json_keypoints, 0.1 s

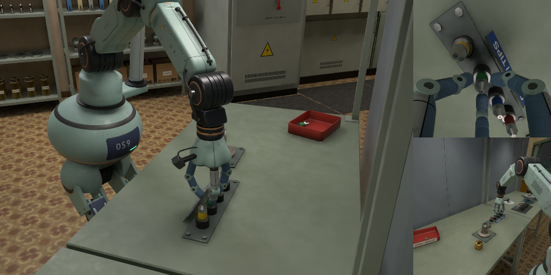R 568 -185 55, 0 0 -100, -76 65 0, 28, tips 0 -22 146, 19 11 146, -19 11 146. Base. Camera 1040 -801 546, -56 72 -41, 79 62 0
{"arm": {"points": [567.4, -185.0, 174.7, 585.7, -200.5, 54.7, 549.6, -169.3, 54.7], "thumb": [0.0, -22.1, 145.8], "index": [18.8, 10.9, 145.8], "middle": [-18.8, 10.8, 145.8]}, "base": [0.0, 0.0, 0.000]}

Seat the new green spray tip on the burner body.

{"arm": {"points": [567.1, -184.9, 172.4, 586.0, -200.8, 52.5, 549.0, -168.8, 52.4], "thumb": [0.0, -22.6, 147.0], "index": [19.4, 11.6, 146.8], "middle": [-19.4, 11.6, 146.9]}, "base": [0.0, -0.2, 0.000]}
